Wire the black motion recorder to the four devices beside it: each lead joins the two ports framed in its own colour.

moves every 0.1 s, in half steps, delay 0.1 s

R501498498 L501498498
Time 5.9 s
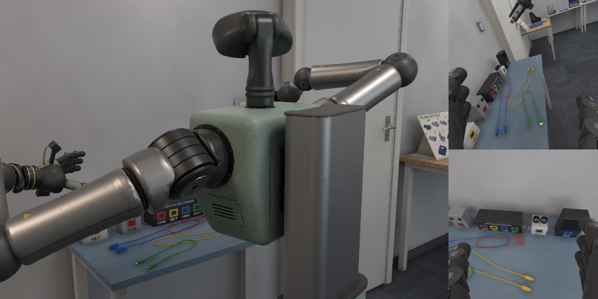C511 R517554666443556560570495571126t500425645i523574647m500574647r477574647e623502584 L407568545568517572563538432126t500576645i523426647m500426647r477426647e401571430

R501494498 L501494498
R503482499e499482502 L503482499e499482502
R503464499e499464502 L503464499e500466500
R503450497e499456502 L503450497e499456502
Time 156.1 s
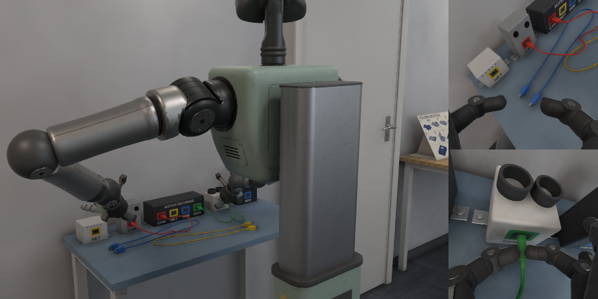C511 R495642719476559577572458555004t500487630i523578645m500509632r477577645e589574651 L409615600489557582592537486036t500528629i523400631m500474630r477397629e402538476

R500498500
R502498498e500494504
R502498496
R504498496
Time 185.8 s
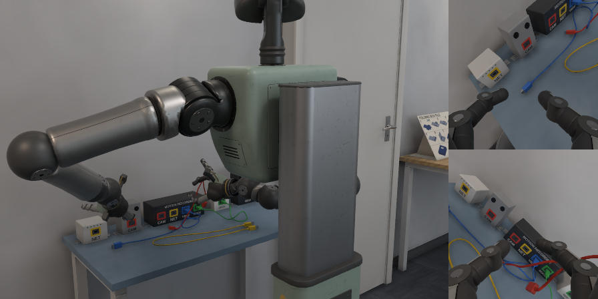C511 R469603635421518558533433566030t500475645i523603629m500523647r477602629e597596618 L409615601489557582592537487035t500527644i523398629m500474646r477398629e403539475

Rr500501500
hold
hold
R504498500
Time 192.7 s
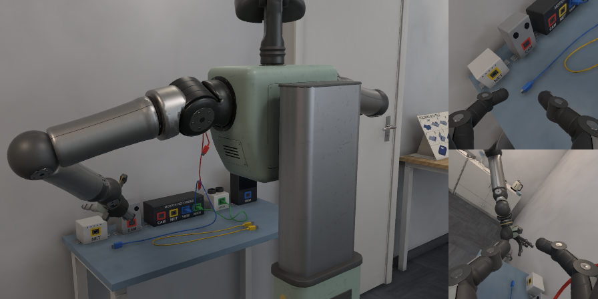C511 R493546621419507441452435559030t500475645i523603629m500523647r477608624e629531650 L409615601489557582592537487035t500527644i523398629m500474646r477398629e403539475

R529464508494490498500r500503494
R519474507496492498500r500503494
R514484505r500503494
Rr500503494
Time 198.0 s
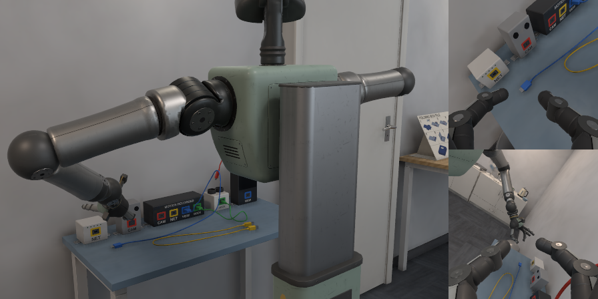C511 R530543654423505437447438559030t500475645i523603629m500523647r477608624e643514636 L410615601489557582592537487035t500527644i523398629m500474646r477398629e403539475

Rr500503493
Rr500503493 L510496505500502500500t500499500m500502500
Rr500503493 L521494516498504498500t500495499i500502502m500508498r500502502
Rr500504493 L542494531498508494500t500499500i500499500m500502499r500500499
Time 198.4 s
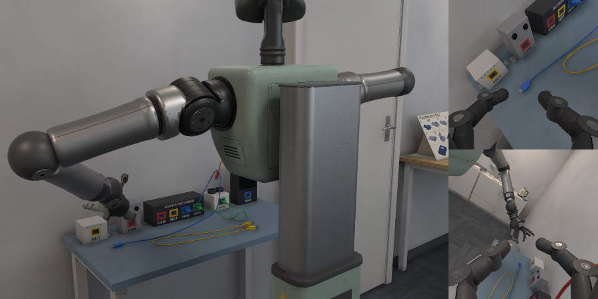C511 R530543654423505437447438559030t500475645i523603629m500523647r477608624e643514636 L412614603490557581592537485032t500527644i523398629m500476646r477398630e403540476

Rr500504493 L561492547501512490500m500499500
Rr500504493 L574492556501514486500m500496501
Rr500503493 L578490560501516486500r500496496
Rr500503494 L580490560501516488500r500496496e493542562
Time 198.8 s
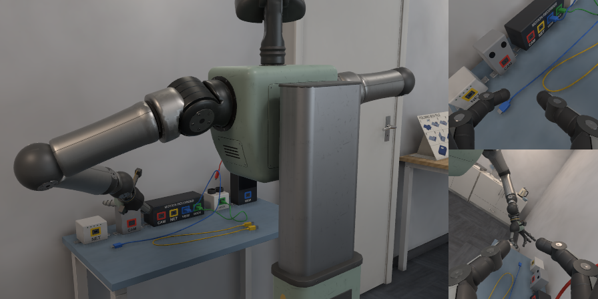C511 R530543654423505437447438559030t500475645i523603629m500523647r477608624e643514636 L427613614504557582593528476032t500526644i523397629m500475646r477401633e402549485

Rr500503494 L582490560501516486500r500496496
Rr500503494 L578490560499516486500r500496496
Rr500503493 L580490560499516486500r500496496
Rr500503493 L580490560501516488500r500496496
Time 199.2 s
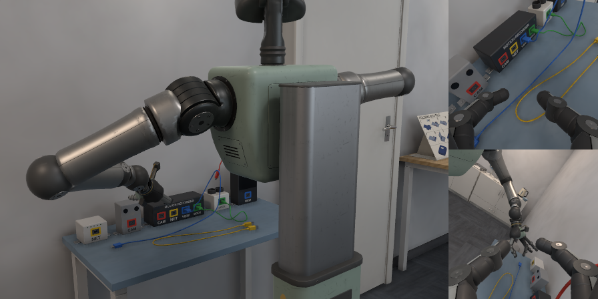C511 R530543654423505437447438559030t500475645i523603629m500523647r477608624e643514636 L444611628519556581592519465033t500526644i523397629m500475646r477401633e401558500

Rr500503493 L580492560501516486500e508534579
Rr500503493 L580490560501516486500
Rr500503493 L580490560501516486500
Rr500503493 L578490560501516486500r500496496
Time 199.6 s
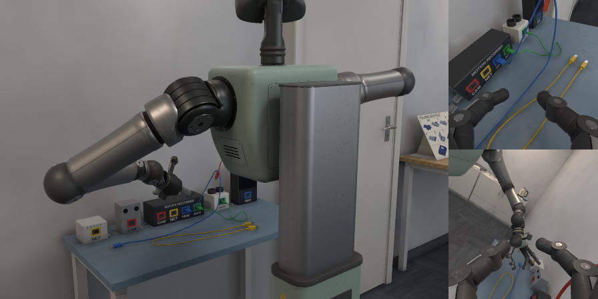C511 R530543654423505437447438559030t500475645i523603629m500523647r477608624e643514636 L462610642534553578588510454033t500526644i523397629m500475646r477401633e404566517

Rr500503493 L578490560501516486500
Rr500503493 L576492558501516488500e526516584
Rr500503493 L572494556501514490500
Rr500503493 L560500551501510492500r500496496
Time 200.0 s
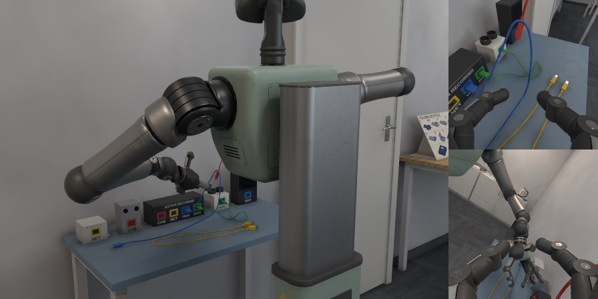C511 R530543654423505437447438559030t500475645i523603629m500523647r477608624e643514636 L479608655548549573583502445033t500526644i523397629m500475646r477402633e410570535

Rr500503493 L547510542500506494500
Rr500503493 L530512530
Rr500503493 L517510519
Rr500503493 L507504509500500500500r500496496
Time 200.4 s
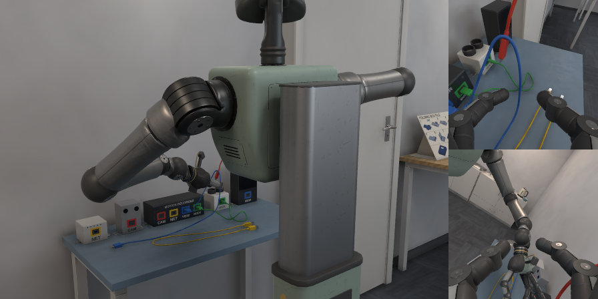C511 R530543654423505437447438559030t500475645i523603629m500523647r477608624e643514636 L486611663551547572582500442033t500526644i523397629m500475646r477402633e416573543

Rr500503493 L502500500
Rr500503493
Rr500503493
Rr500503493 Lr500496496
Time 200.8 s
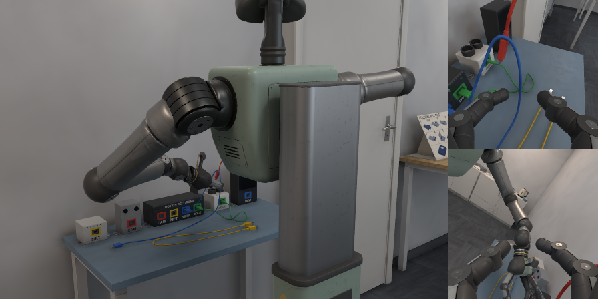C511 R530543654423505437447438559030t500475645i523603629m500523647r477608624e643514636 L486611664551548572582500442033t500526644i523397629m500475646r477402634e416573544

Rr500503493
Rr500503493
Rr500503493 L496498494
Rr500503493 L494498494r500496496
Rr500503493
Rr500503493
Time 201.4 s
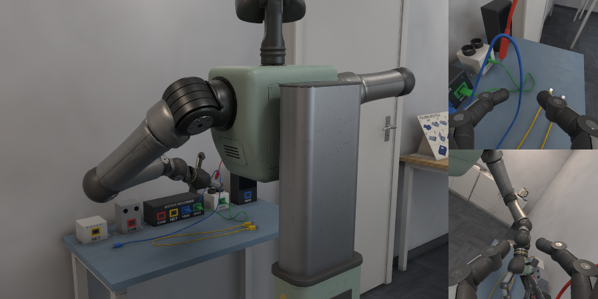C511 R530543654423505437447438559030t500475645i523603629m500523647r477608624e643514636 L486611663551548572582500442033t500526644i523397629m500475646r477403634e416573543

Rr500503493
Rr500503493
Rr500503493 L502500500t500498500m500502500r500495495
Rr500503493 L507504509t500496500m500504500
Rr500503493 L513508517
Rr500503493 L514512521t500496500m500504500
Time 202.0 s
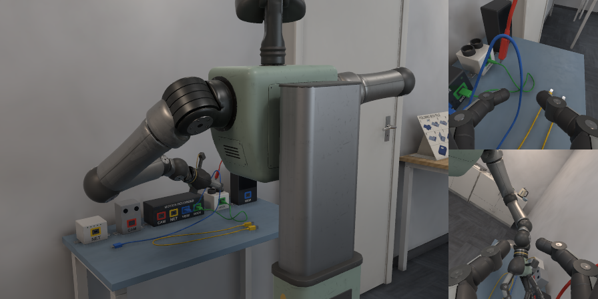C511 R530543654423505437447438559030t500475645i523603629m500523647r477608624e643514636 L487612665551548572582500442029t500524644i523397629m500477646r477403634e417574545

Rr500503493 L514512523t500496500m500504500e516502525
Rr500503493 L513510519502500500500m500504500e514500523
Rr500503493 L511506513t500496500m500504500
Rr500503493 L504502504m500504500
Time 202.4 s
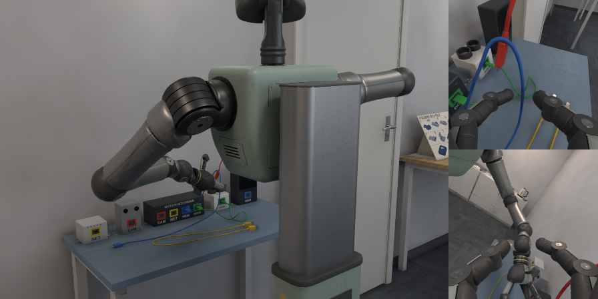C511 R530543654423505437448438559030t500475645i523603629m500523647r477608624e643513636 L490615670551547572581500442020t500520644i523397629m500482646r477402634e420574550

Rr500503493 Lt500497500m500504500
Rr500503493 Lt500496500m500504500
Rr500503493 Lm500504500
Rr500503493 Lt500497500m500504500
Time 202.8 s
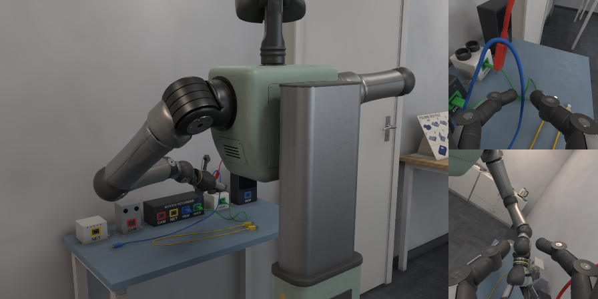C511 R530543654423505437447438559030t500475645i523603629m500523647r477608624e643514636 L490615670551547572581500442012t500516644i523397629m500486646r477402634e421574550

Rr500504493 Lt500497500m500504500
Rr500504493 Lt500497500m500504500
Rr500503493 L498494494t500497500m500504500
Rr500503493 L493486487500498500500t500497500m500504500
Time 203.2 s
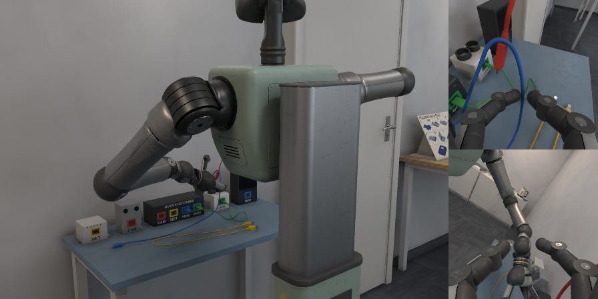C511 R530543654423505437447438559030t500475645i523603629m500523647r477608624e643514636 L490615670551547572581500442005t500513644i523397629m500491646r477402634e421574550

Rr500503494 L484472479t500497501m500505500
Rr500503494 L474460466500496500500t500496501m500505500
Rr500503494 L469448458500496500500m500506500
Rr500503494 L467446453500496500500t500494499m500507499
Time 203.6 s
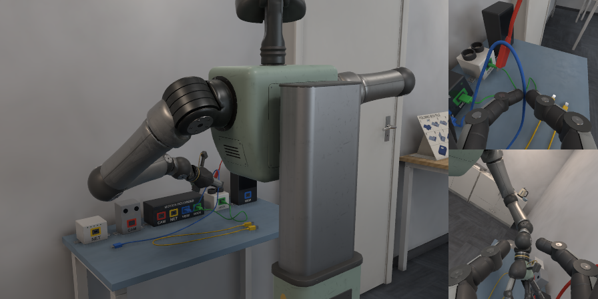C511 R530543654423505437448438559030t500475645i523603629m500523647r477608624e643514636 L486608665549547573583500444001t500512646i523397629m500493648r477402634e415572543

Rr500503494 L467446455500496498500t500493499e465474463
Rr500503494 L469448458500494500500t500494497i500501501m500508496e465472463
Rr500502496 L473452464t500488495i500504503m500516492r500498498
Rr500499500 L480464470500498500500t500484492i500506505m500524487r500501501
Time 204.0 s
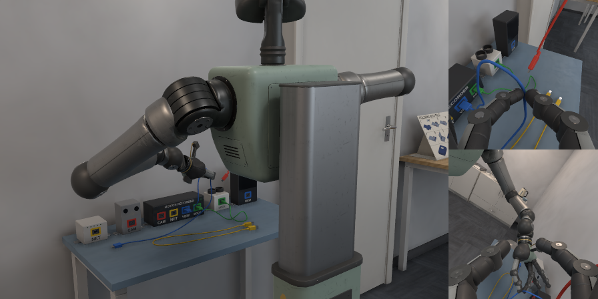C511 R530543654423505437448438559030t500475645i523603629m500523647r477608624e643514636 L479597656546547575585500447001t500511647i523397629m500493649r477402634e408567535

Rr500498501 L487480481t500483492i500506505m500525487r500504503
Rr500498500 L495490492i500506505r500505503
Rr500500498 Li500506505r500505504
Rr500501498 Li500507505r500507504
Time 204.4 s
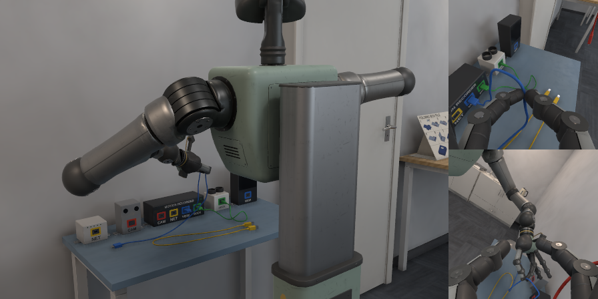C511 R530543654423505437448438559030t500475645i523603629m500523647r477602629e643514636 L477593653546547575585500448000t500511646i523404635m500493648r477408637e407565533

Rr500502497 Li500507505r500507504
Rr500503495 Lr500505503
Rr500504494 Li500505503r500506503
Rr500505493 Li500503502r500506503
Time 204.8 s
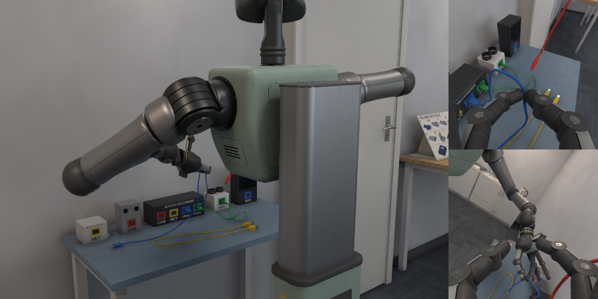C511 R530543654423505437448438559030t500475645i523603629m500523647r477600631e643514636 L477593653546547575585500448000t500511646i523411640m500493648r477414641e407565533

Rr500506492
Rr500507490 Li500502501r500504502
Rr500508489 Li500501500r500503501
Rr500508489
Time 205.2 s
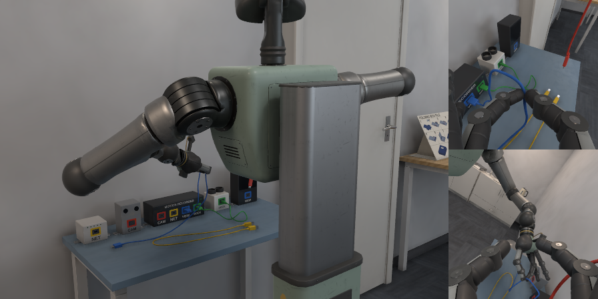C511 R530543654423505437448438559030t500475645i523603629m500523647r477603629e643514636 L477593653546547575585500448000t500511646i523415642m500493648r477420644e407565533

Rr500507489 Li500502501
Rr500507490 Li500504502
Rr500506491
Rr500505492
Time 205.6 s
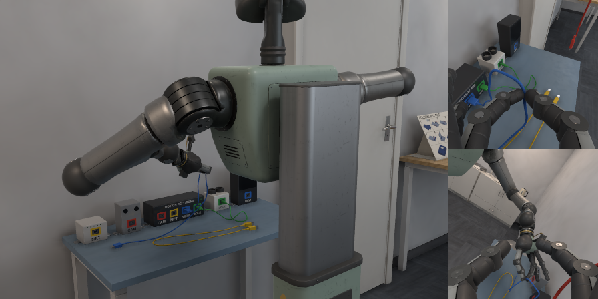C511 R530543654423505437448438559030t500475645i523603629m500523647r477608624e643514636 L477593653546547575585500448000t500511646i523417643m500493648r477422645e407565533

Rr500504493 Li500502501
Rr500503493 Li500502501
Rr500503494
Rr500503494
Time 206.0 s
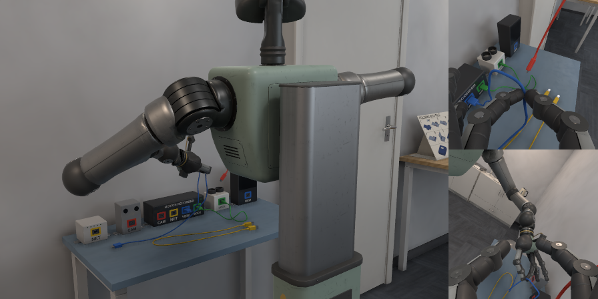C511 R530543654423505437448438559030t500475645i523603629m500523647r477609622e643514636 L477593653546547575585500448000t500511646i523420644m500493648r477422645e407565533

Rr500502495 Li500501500
Rr500502495
Rr500502495 Li500501500
Rr500502495 Li500501500
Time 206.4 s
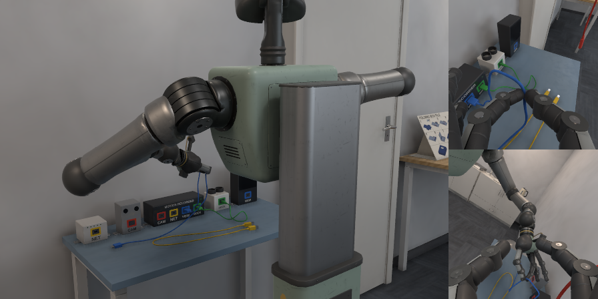C511 R530543654423505437448438559030t500475645i523603629m500523647r477609623e643514636 L477593653546547575585500448000t500511646i523421645m500493648r477422645e407565533

Rr500502495
Rr500502495
Rr500503494
Rr500503494
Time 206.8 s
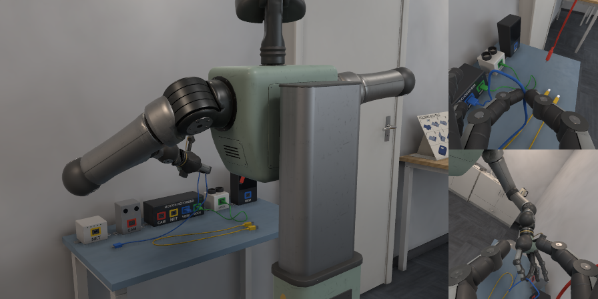C511 R530543654423505437448438559030t500475645i523603629m500523647r477608624e643514636 L477593653546547575585500448000t500511646i523422645m500493648r477422645e407565533

Rr500503494
Rr500503494
Rr500503494
Rr500503494
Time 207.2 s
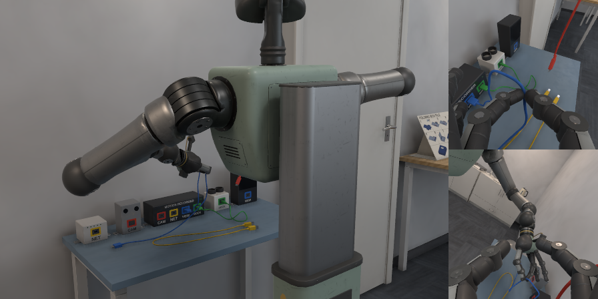C511 R530543654423505437448438559030t500475645i523603629m500523647r477608624e643514636 L477593653546547575585500448000t500511646i523422645m500493648r477422645e407565533

Rr500503494
Rr500503494
Rr500503494
Rr500503494
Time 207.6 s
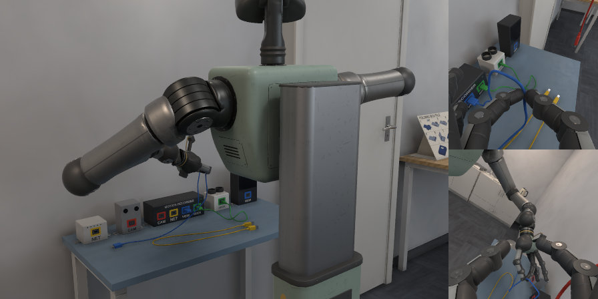C511 R530543654423505437448438559030t500475645i523603629m500523647r477608624e643514636 L477593653546547575585500448000t500511646i523422645m500493648r477422645e407565533

Rr500503494
Rr500503494
Rr500503494
Rr500503494
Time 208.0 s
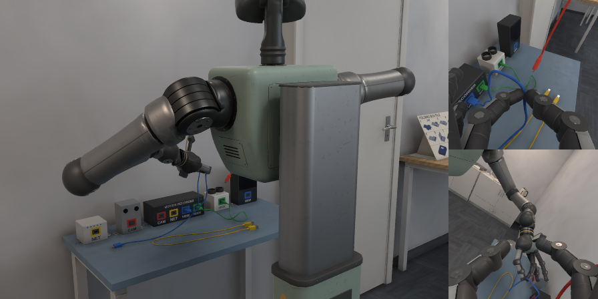C511 R530543654423505437448438559030t500475645i523603629m500523647r477608624e643514636 L477593653546547575585500448000t500511646i523422645m500493648r477422645e407565533

Rr500503493
Rr500503493
Rr500503493
Rr500503494
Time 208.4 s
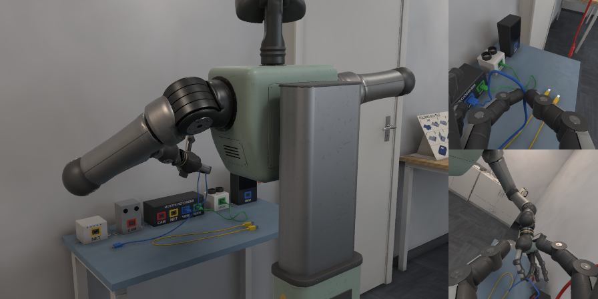C511 R530543654423505437448438559030t500475645i523603629m500523647r477608624e643514636 L477593653546547575585500448000t500511646i523422645m500493648r477422645e407565533

Rr500503494
Rr500503494
Rr500503494 L496502496
Rr500503494 L488516495500500502500
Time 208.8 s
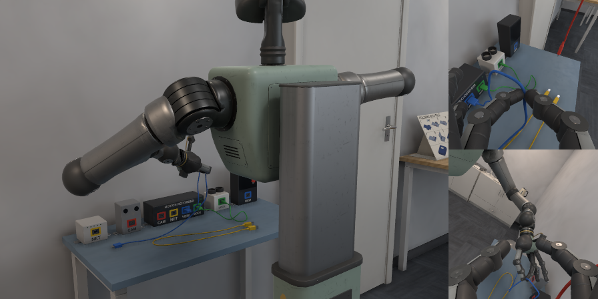C511 R530543654423505437448438559030t500475645i523603629m500523647r477608624e643514636 L477593653546547575585500448000t500511646i523422645m500493648r477422645e407565533

Rr500503494 L477536492498502506500
Rr500503494 L461560489495504512500
Rr500503494 L449578488493504514500
Rr500503494 L443586488491504515500e496496494
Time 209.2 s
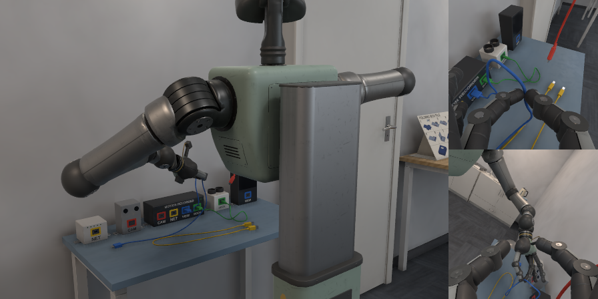C511 R530543654423505437448438559030t500475645i523603629m500523647r477608624e643514636 L470604652544552573584504446000t500511646i523422645m500493648r477422645e406566530

Rr500503494 L443586486491506515500e496494500
Rr500503494 L441588486491506517500e498498502
Rr500503494 L445586486491504517500e502502504
Rr500503494 L445586488491504517500
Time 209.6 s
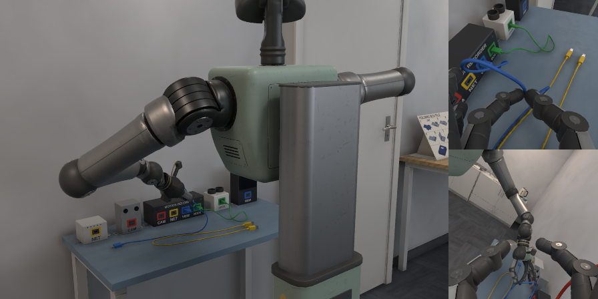C511 R530543654423505437448438559030t500475645i523603629m500523647r477608624e643514636 L458623649541562567581509442000t500511646i523422645m500493648r477422645e406566530

Rr500503494 L449578488491504513500
Rr500503494 L463560489493504510500
Rr500503494 L475536492497502508500
Rr500503494 L488514495
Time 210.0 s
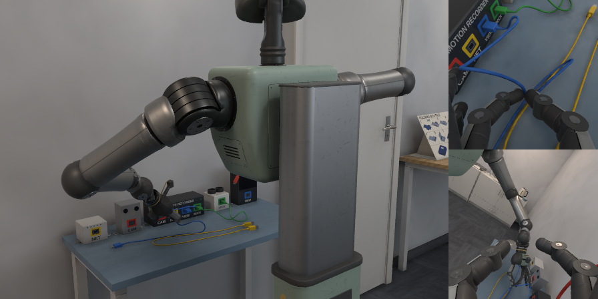C511 R530543654423505437448438559030t500475645i523603629m500523647r477608624e643514636 L448638647537569562578513439000t500511646i523422645m500493648r477422645e407567531

Rr500503494
Rr500503494 L500498498
Rr500503494
Rr500503494
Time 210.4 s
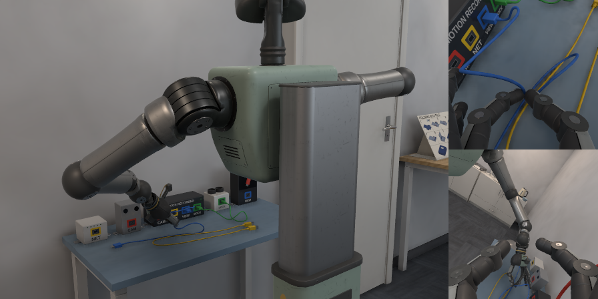C511 R530543654423505437448438559030t500475645i523603629m500523647r477608624e643514636 L448640647536569562578514439000t500511646i523422645m500493648r477422645e407567531

Rr500503494
Rr500503494 Lt500485493i500498499m500522488r500498499
Rr500503494 Lt500497496i500490495m500507494r500490495
Rr500503494 Lt500511498i500485491m500489498r500482490
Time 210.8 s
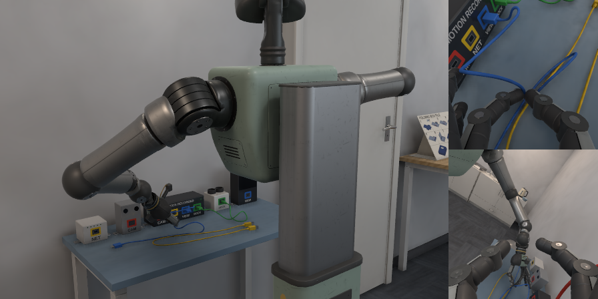C511 R530543654423505437448438559030t500475645i523603629m500523647r477608624e643514636 L447640647536569562578514439000t500511646i523421644m500493648r477421644e407567531

Rr500503494 Lt500516499i500481488m500481499r500482489
Rr500503494 Lt500518500i500484489m500479500r500487491
Rr500503494 Lt500511500i500489492m500487500r500491492
Rr500503494 Lt500505500m500495500r500494495
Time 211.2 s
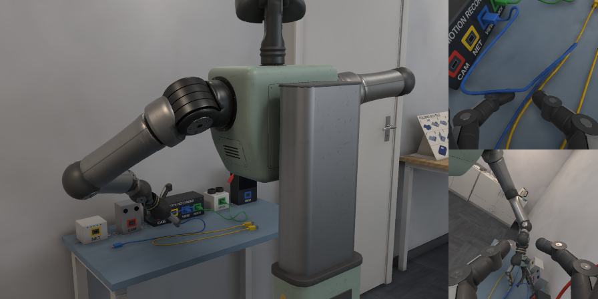C511 R530543654423505437448438559030t500475645i523603629m500523647r477608624e643514636 L447640647536569562578514439031t500525645i523401632m500476647r477402633e407567531

Rr500503494
Rr500503494
Rr500503494
Rr500503494
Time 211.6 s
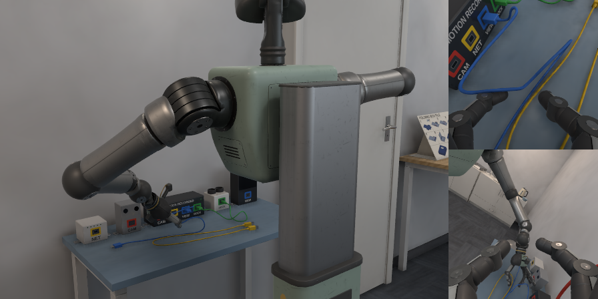C511 R530543654423505437448438559030t500475645i523603629m500523647r477608624e643514636 L447640647536569562578514439036t500528645i523398630m500474647r477397629e407567531

Rr500503494 L498496494
Rr500503494 L493486485
Rr500503494 L484470473
Rr500503494 L473454460
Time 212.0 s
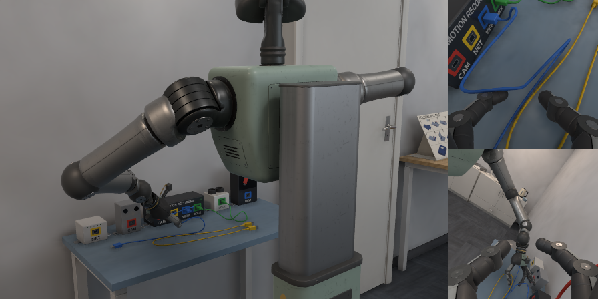C511 R530543654423505437448438559030t500475645i523603629m500523647r477608624e643514636 L447638645536570562578514439036t500528645i523398630m500474647r477397629e405565528

Rr500503494 L458444447504496500500e471464438
Rr500502495 L449440438508492501500e472460420
Rr500502495 L439440433512488501500e477458406
Rr500503494 L444448442512490501500
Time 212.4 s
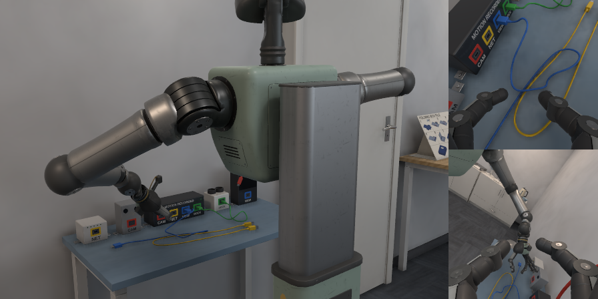C511 R530543654423505437448438559030t500475645i523603629m500523647r477608624e643513636 L437626634532567566581517443036t500528645i523398630m500474647r477397629e400557512

Rr500503494 L457462455510492501500
Rr500503494 L476478474
Rr500503494 L489490489502498500500
Rr500503494
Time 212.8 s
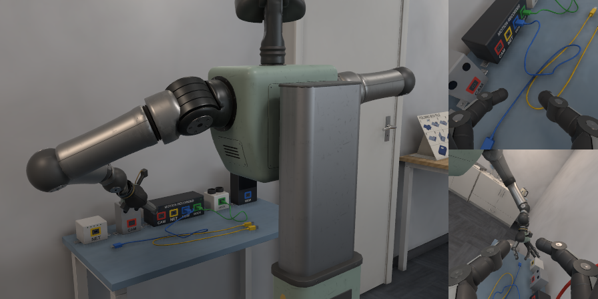C511 R530543654423505437448438559030t500475645i523603629m500523647r477607624e643514636 L429619626528564572583521449036t500528645i523398630m500474647r477397629e399553502

Rr500503494
Rr500503493
Rr500504493
Rr500504493
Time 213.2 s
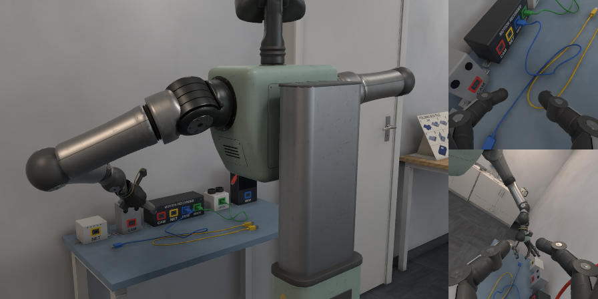C511 R530543654423505437448438559030t500475645i523603629m500523647r477608624e643513636 L429619626528563572583521449036t500528645i523398630m500474647r477397629e399553502

Rr500503493 L502500498
Rr500503494
Rr500503494
Rr500503494
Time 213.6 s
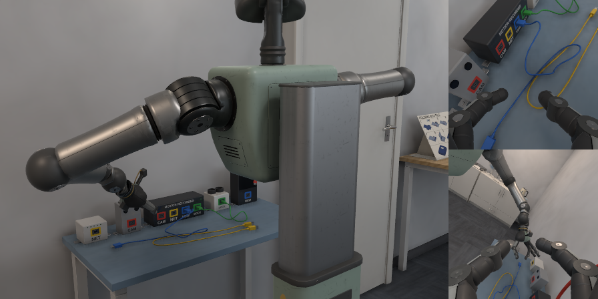C511 R530543654423505437448438559030t500475645i523603629m500523647r477608624e643513636 L429619626528563572583521449036t500528645i523398630m500474647r477397629e399553502

Rr500503494
Rr500503494
Rr500503494
Rr500503494
